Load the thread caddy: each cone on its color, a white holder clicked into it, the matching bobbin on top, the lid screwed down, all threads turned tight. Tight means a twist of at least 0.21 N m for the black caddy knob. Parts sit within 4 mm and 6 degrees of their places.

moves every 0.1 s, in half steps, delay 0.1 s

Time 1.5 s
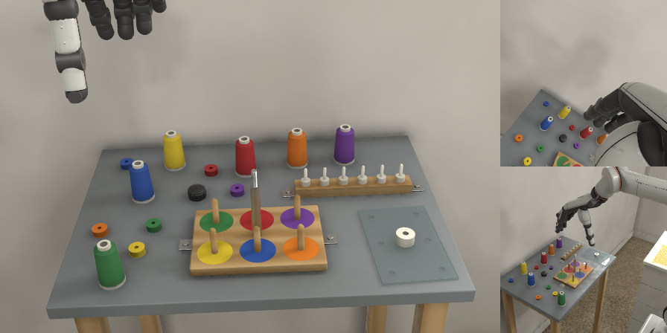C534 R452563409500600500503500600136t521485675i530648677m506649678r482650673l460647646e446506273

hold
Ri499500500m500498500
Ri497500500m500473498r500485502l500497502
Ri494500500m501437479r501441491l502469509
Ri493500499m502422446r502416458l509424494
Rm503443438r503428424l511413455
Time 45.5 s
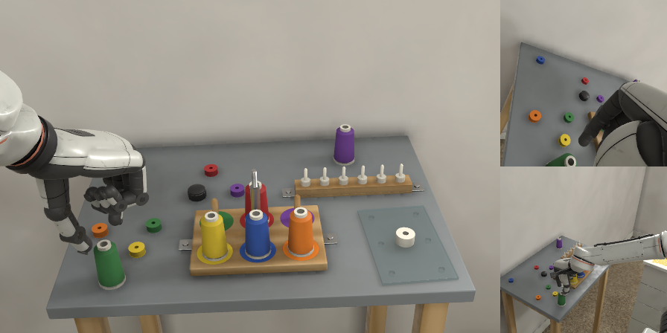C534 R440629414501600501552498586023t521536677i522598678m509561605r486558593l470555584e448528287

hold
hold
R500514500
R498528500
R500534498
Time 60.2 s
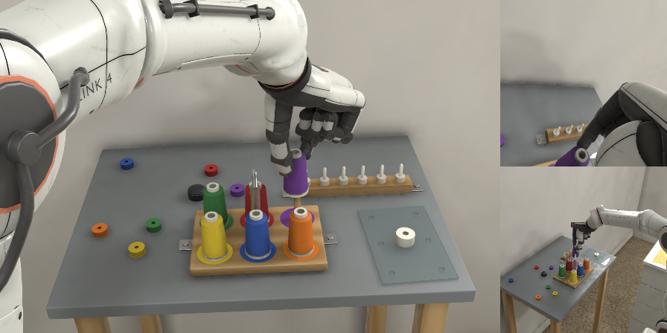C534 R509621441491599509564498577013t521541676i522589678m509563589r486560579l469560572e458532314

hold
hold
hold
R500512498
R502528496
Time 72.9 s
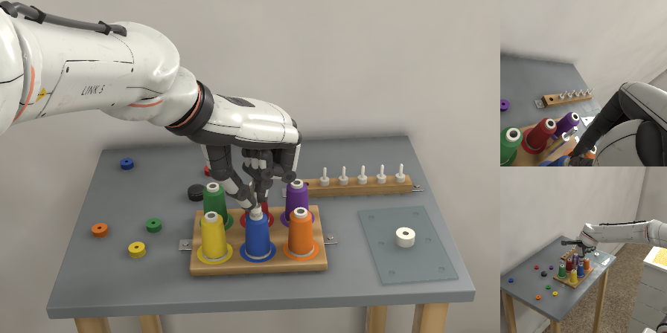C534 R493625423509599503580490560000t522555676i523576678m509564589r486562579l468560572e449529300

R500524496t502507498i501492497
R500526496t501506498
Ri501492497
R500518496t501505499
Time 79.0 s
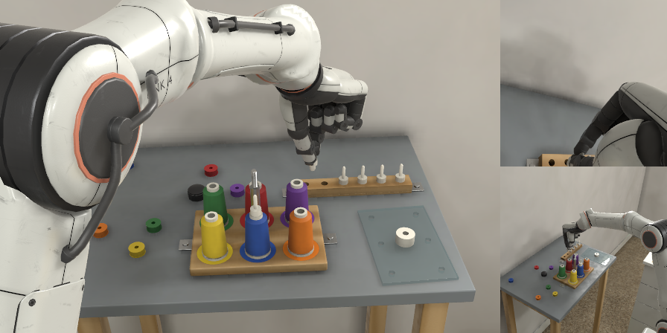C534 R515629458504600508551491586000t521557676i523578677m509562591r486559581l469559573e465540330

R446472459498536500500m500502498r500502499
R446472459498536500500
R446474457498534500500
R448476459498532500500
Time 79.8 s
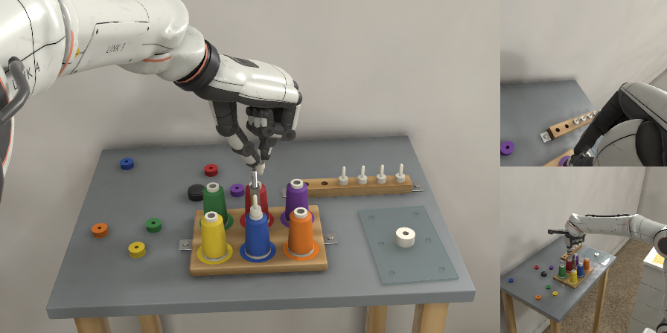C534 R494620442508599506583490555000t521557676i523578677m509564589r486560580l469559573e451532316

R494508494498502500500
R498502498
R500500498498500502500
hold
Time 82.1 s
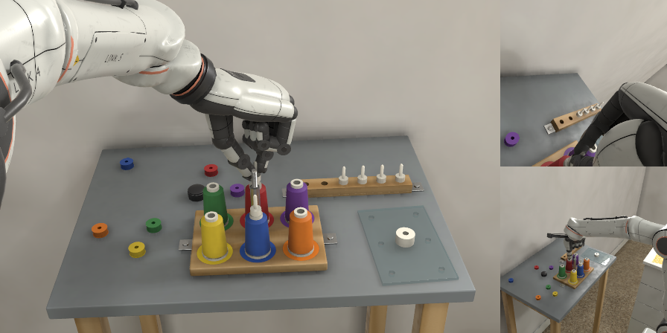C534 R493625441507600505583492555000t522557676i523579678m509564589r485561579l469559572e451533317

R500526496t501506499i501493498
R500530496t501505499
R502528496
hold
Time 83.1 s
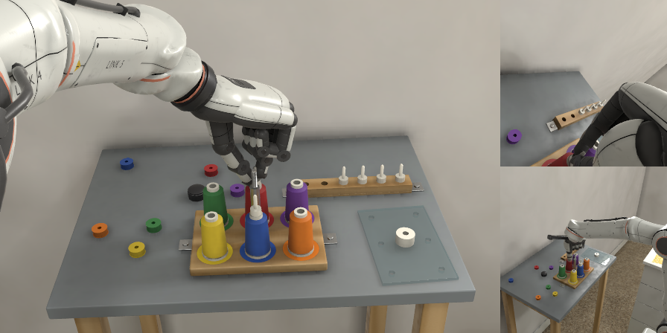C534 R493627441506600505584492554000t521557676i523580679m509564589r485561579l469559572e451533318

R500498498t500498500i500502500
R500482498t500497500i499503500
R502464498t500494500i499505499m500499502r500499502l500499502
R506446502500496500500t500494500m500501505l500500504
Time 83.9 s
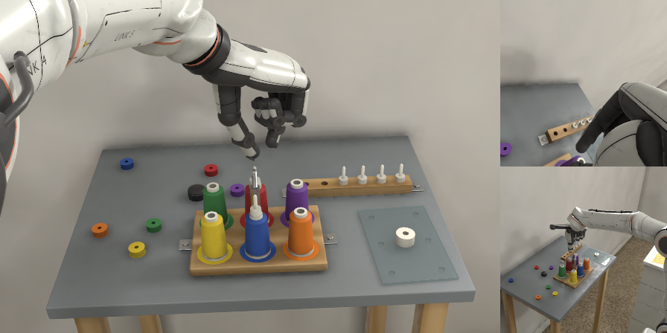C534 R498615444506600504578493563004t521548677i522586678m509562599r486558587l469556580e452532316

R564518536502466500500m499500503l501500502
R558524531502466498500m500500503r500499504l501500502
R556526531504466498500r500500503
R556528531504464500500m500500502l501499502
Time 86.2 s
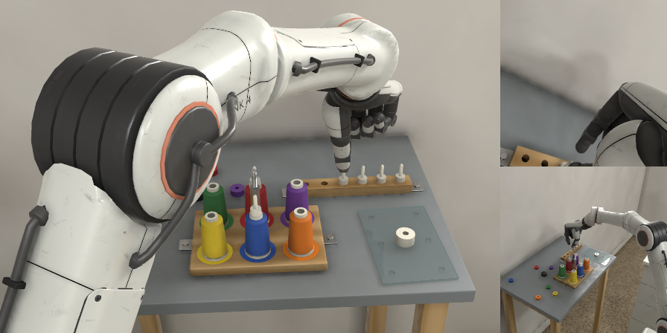C534 R530635464502600509524491597004t521548677i523585678m509562605r486557594l470555585e476548338

R500538498t500502499i500499500m500500501r499500500l500500499
R498526498t500504499i500497500m500500498r500500499l500500498
R500510498t501504499i501496499m500500495r500500496l501500496
Rm500500495
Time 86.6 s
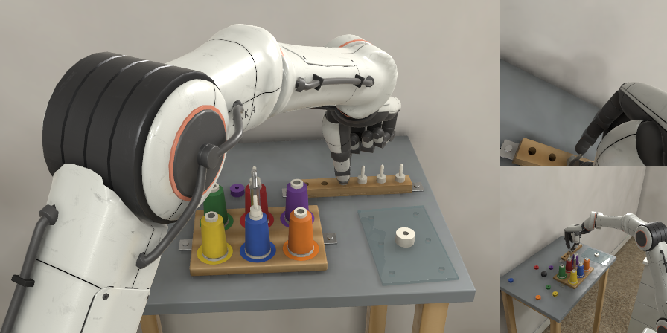C534 R530643464502600509524491597000t521553676i523582677m509562604r486557593l470555583e477549339

Rt500496501i500503501m500500503r500500502l500500502
Ri499506502
Rt500500501i499501500m500500503r500500503l500500503
Rt501508498i501493498m500500496r500501497l500501497
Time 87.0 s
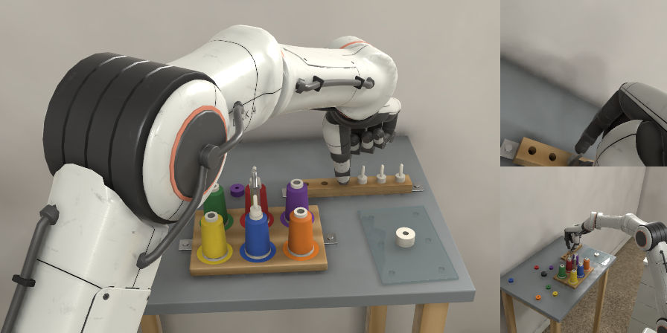C534 R530643464502600509524491597001t521551676i523584678m509562605r486557593l470555584e477550339

Rt500501500i500499500m500500501r500500501l500500501
Rt500502501i500500502m500500502
Rt499500500i499502500m500500503r500500502l501499502
Rt500508498i501493498m500500497r500501497l501500497
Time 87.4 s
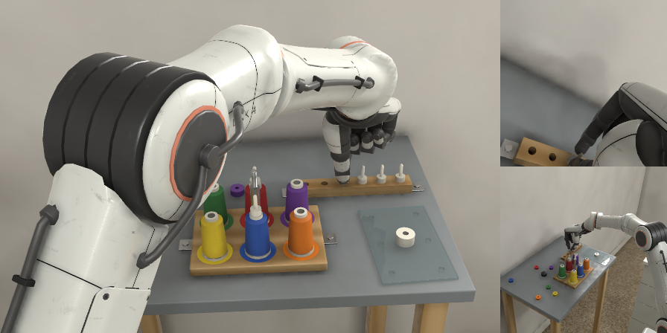C534 R530643464502600509524491597000t522554676i523582678m509562605r486557594l469555585e477550339

Rt501515495i502486495m500499495r500500496
Rt500498501i500502501m500500501r500500501l500500501
Rt500503499i500498499m500500501r500500501l500500501
Rt501508497i501492497m500501497r499501497l500501498
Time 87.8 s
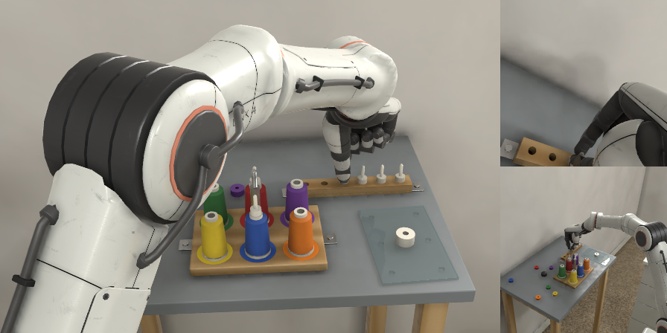C534 R530643464502600509524491597000t521556676i523580677m509562603r486557592l470555583e477550339

Rt502512496i502488496m500500495r500500496l501501496
Rt501511496m500500495r500500496
R498494498m500500496r500501496l501501497
R498480498t501511496m500500496r500501496l501501497
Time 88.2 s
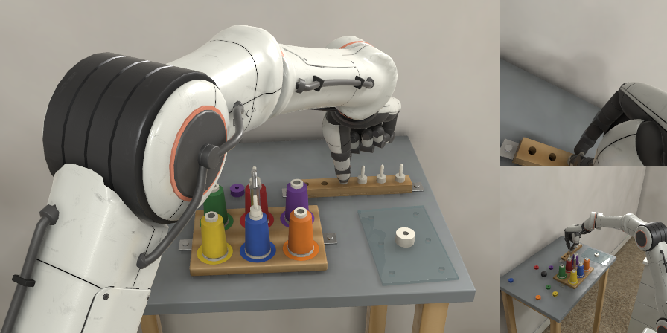C534 R530643464502600509524491597000t522557675i523579677m509562599r486557588l470556580e477550339

R498464498m500500496r500501496l500501497
R496450494m500500496r499501496l500501497
R491446483m500500496r499501496l500501497
R480446459500498500500m500500496r499501496l500501497
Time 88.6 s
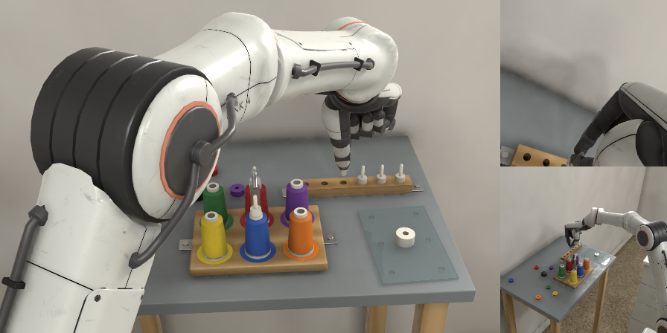C534 R529635463502600509524491597000t522558675i523579677m509563594r486559583l470558575e476548337

R470450436m500501496r500501497l500501497
R460456422
R457466417t502511497m500501498r500502499
R457472415
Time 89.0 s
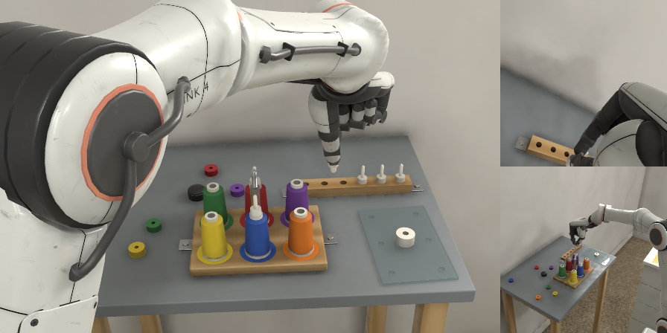C534 R523625449502599510523490597000t521558675i523579677m509564590r486559580l469559572e469539325

R457474413
R459480418
R462486426498498502500
R467492438
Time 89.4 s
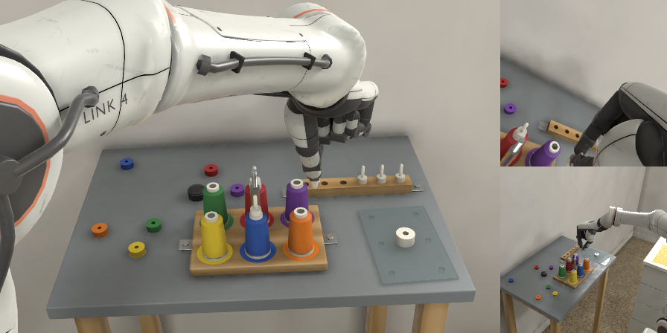C534 R514620432502599511523489597000t521558675i523579677m509564589r486561580l469559572e459531308

R477498453
R486508471
R495512488
R498508496
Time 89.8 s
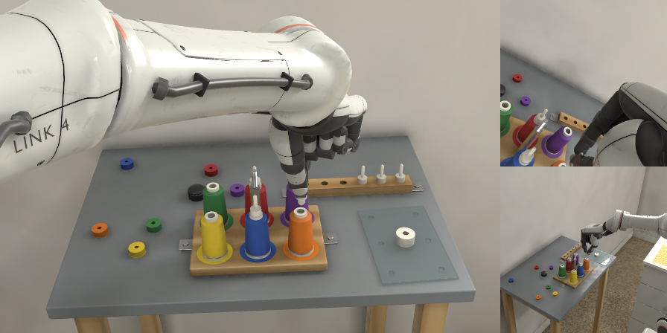C534 R509620423502599510523489597000t521558675i523579677m509564589r486561580l469559572e454529299

hold
hold
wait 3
R502500500
hold
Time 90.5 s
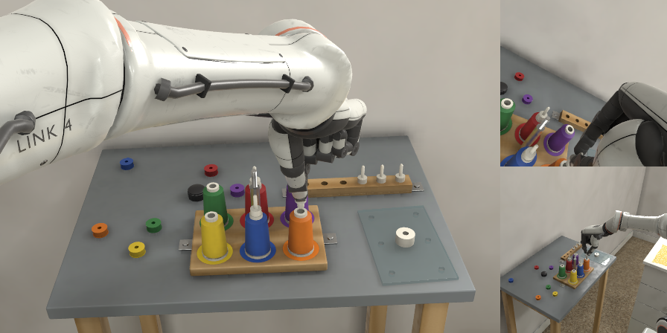C534 R509621423501600510523490597000t521558675i523579677m509564589r486561580l469559572e454529300

hold
Rt503510497
hold
hold
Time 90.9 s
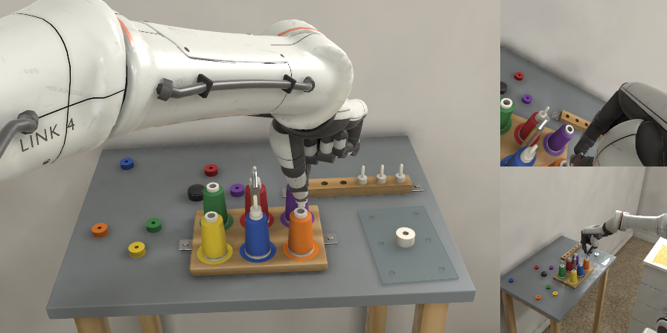C534 R509621423501600510523490597000t521558676i523579677m509564589r486561580l469559572e454529300

R500504498498500500500t503511496i502488496
R500510498
R500512498498500502500
R498508498
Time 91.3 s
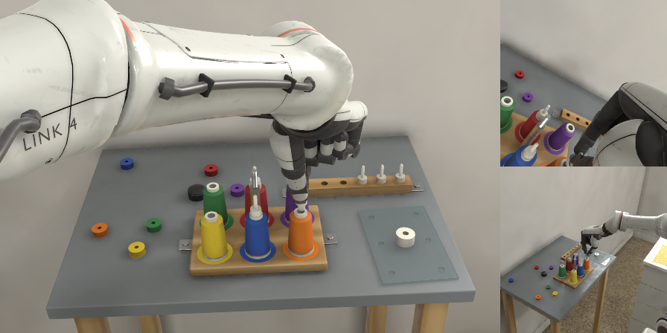C534 R510622423501600509523491597000t522558676i524579677m509564589r486561580l469559572e455529300

R500504498
hold
hold
hold
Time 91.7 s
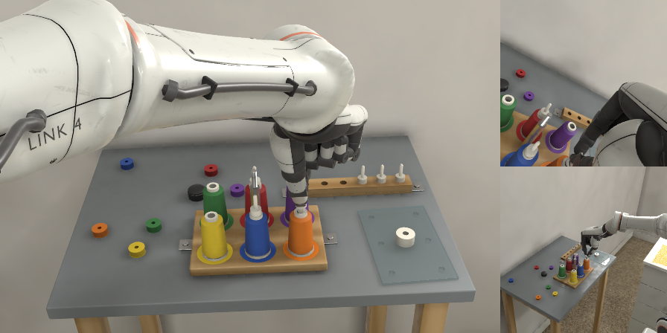C534 R509623423501600508523492597000t522558675i524579677m509564589r486561580l469559572e455529301

R498510500t502509497i501490496
R500518500t502507498i501492497
R500522498t502506498
R500522498i501494498
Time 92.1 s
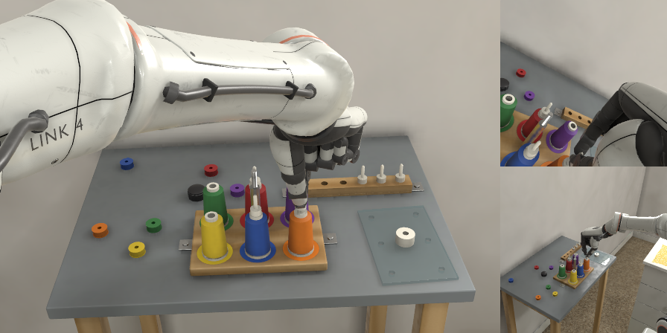C534 R509624423501600508523492597000t522558675i523579677m509564589r486561580l469559572e455529301

R498524498t501505499
R500526498t500504499
R500526498t499504499
Ri500495499
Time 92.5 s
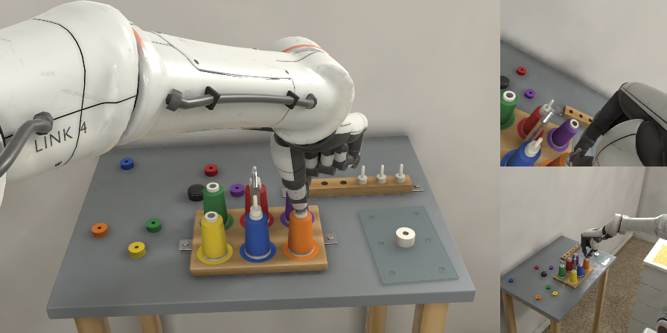C534 R510626423501600509523491597000t523559675i523579677m509564589r486561580l469559572e456529302

hold
Ri501496499
R496516500t500503499i501497499
R498508500t500501500i500499500
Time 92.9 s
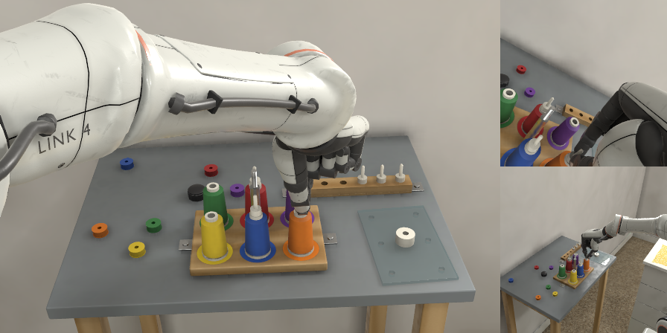C534 R510627423501600509523491597000t522559675i523579677m509564589r486561580l469559572e456529302

R500502498t500499500i499500500
R500500498t500498500i499501500
R500498498t500498500i500502500
R498482500t500497500i500503500
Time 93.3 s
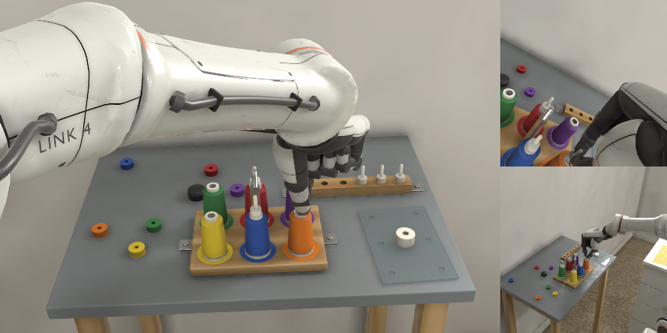C534 R510627423501600508523492597000t522557675i523580678m509564589r486561580l469559572e456529302

R500464500t500497500
R504454504t500497500m500500501r500500501l500500501
R509460513t500496501m500500503r500498506l500499502
R524476537500498500500t500495501i500501500m500498510r500498505l501497508
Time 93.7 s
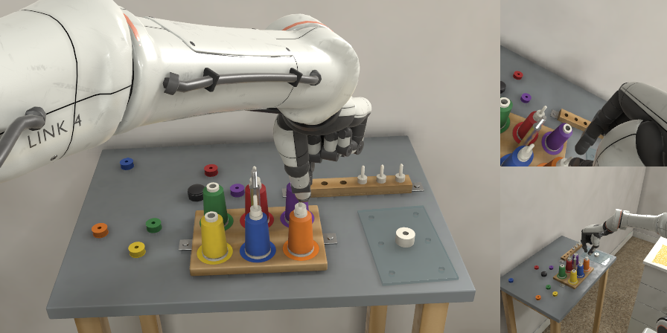C534 R511619424501600508523492597000t522554675i523583678m510564590r486561580l469559572e455529301

R541498560i499502500m500499506r500496506l501498505
R552516577500496500500t499497500m499499510r500498507l501498508
R555526581m499500508r500499506l501499506
R555530583502496498500t500499500r500501505
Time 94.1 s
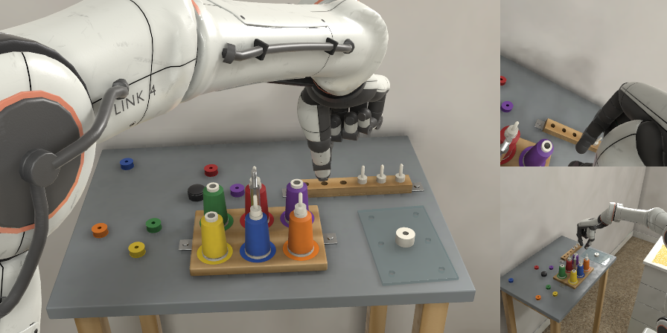C534 R520620437500600507521493598003t521549676i522585678m509562600r486557589l469556581e462532312

R555534583r500500503
R554536577504498498500t500499501m500500502r500500502
R550538573504498498500m500500501l500500501
R541534562506498498500r500500501
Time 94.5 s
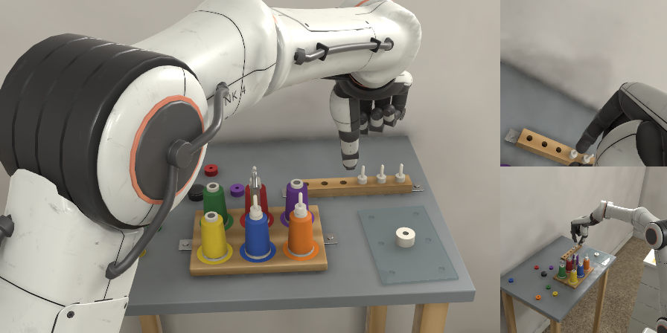C534 R532628454500600507518493598004t521548676i522585678m509562605r486557593l470556584e474542330

R531530548
R518522527504500496500
R509518513
R502508502
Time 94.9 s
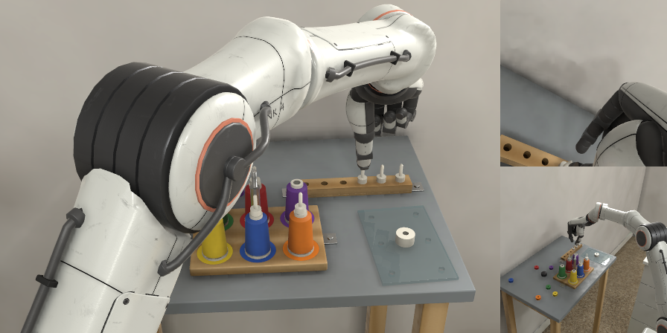C534 R538634464501600508517492598004t521548677i522585678m509562605r486557594l470556585e481552340

hold
hold
hold
hold
R498498500
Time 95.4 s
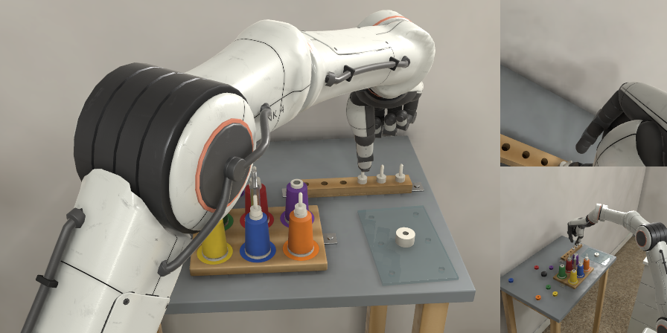C534 R538635464502600509517491598004t521548677i522585678m509562605r486557594l470556585e481552340

R496498500
hold
hold
hold
R500516498t500503499
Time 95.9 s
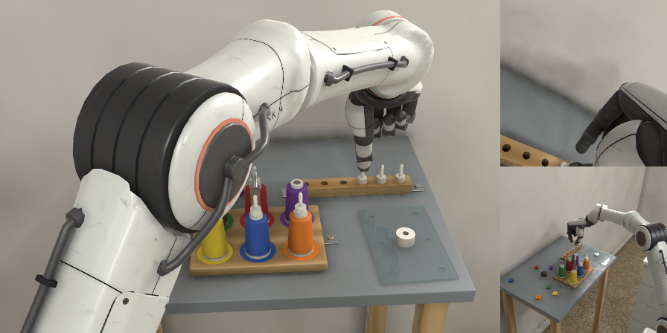C534 R538635464502600509517491598004t521548677i522585678m509562605r486557594l470556585e481552340

R500532496t501506498i501496499m500500498r500500498l501500498
R500536496t500502499i500501500m500499500r499500500l501500500
R500524498t500503499i500497499m500500499r500500499l500500499
R498512498t500505499i500496499m500500495r500500496l500500496
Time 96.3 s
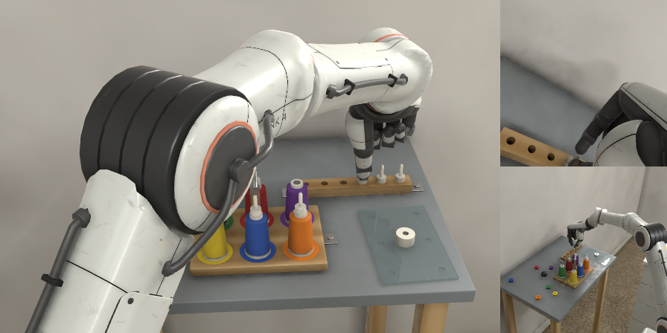C534 R538641464501600509517491598000t522552676i523584677m509562605r486557593l470556584e482553341

Rm500500495l501500496
Rm500500495r500500496l501501496
Rm500500496r500500496l501501496
Rt500503499i500497499m500500496r500501496
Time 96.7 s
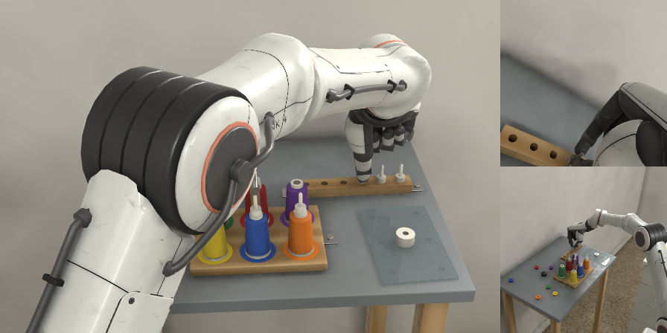C534 R538643464502600509517491598000t522555675i523580676m509562599r486557588l470556580e482553341

Rt501508497i501492497m500500496r500501496l500501497
Rt501509497m500500496r500501496l500501497
Rt501509497i501492497m500500496r499501496l500501497
R500494498m500500496l500501497
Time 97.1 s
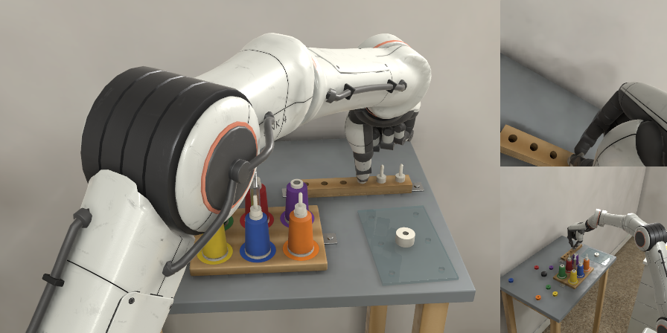C534 R538643464502600509517491598000t522557674i523578676m509562595r486558583l470558575e482553341

R500480498m500500496r499502498
R498460498m500501497r500502498l500501498
R492446494m500501497
R483440487r500502499l500501499
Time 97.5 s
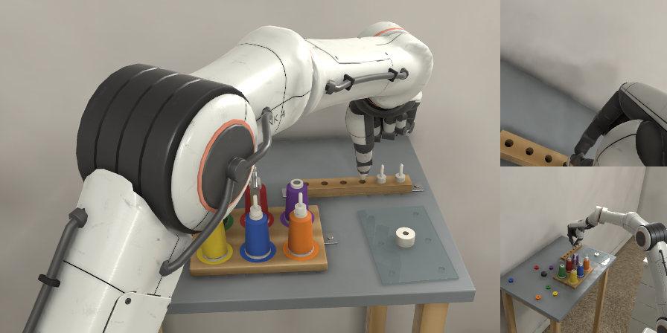C534 R538637464502600509517491598000t522557674i523578676m509563590r486559580l469559573e481552340

R462442470
R441446453
R429454444500500500500
R425460442
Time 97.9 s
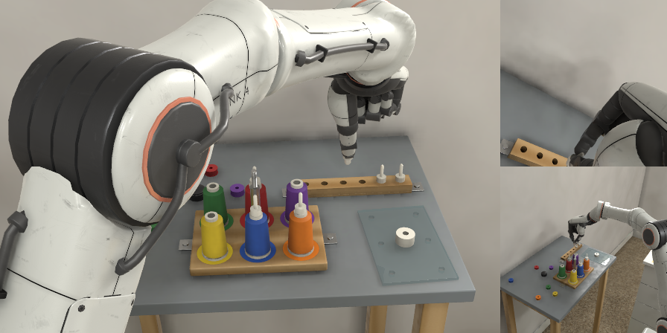C534 R529626456502600510518490598000t522557674i523578676m509564589r486561580l469560572e475544332

R427470442
R431478446
R442488455
R458494466
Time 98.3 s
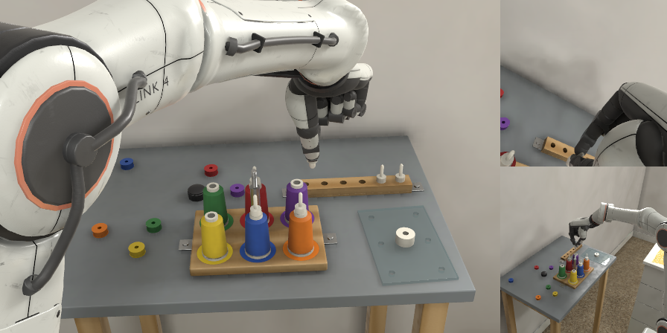C534 R514620445502599510518490598000t522557674i523578676m509564589r486561580l469560572e464535318

R475504479
R489510489
R496510496
hold
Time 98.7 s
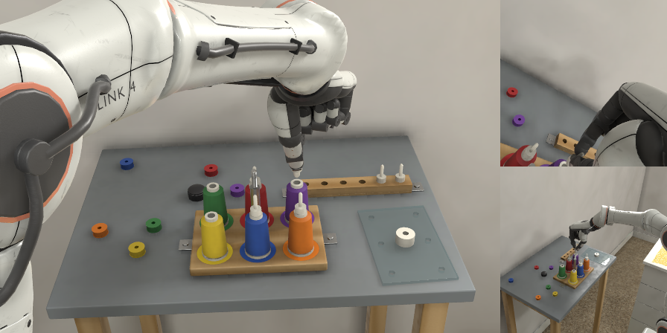C534 R509621441502600509518490598000t522557674i523578676m509564589r486561580l469560572e460532313

R500500498500500500500
R500498498
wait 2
R500504498498500500500
R500512498
R498512498498500500500
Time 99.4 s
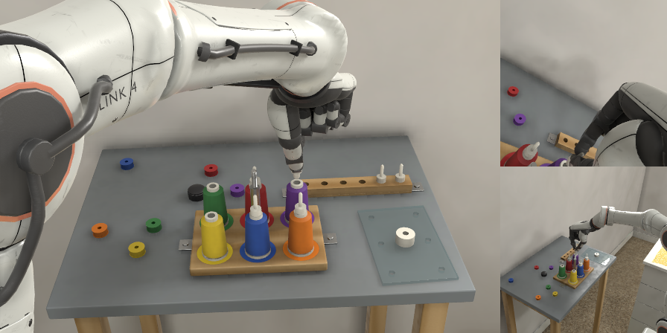C534 R509621441502600509518491598000t522557674i523578676m509564589r486561580l469560572e461532314

R498508498
hold
hold
R500500498
